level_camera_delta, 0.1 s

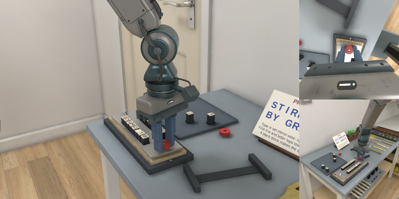R 14 392 667, 0 100 0, -74 0 -67, 25. Base. Camera 440, -2 39 92, 100 5 0

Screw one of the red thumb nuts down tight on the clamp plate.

R498502498500559501475 B500500500
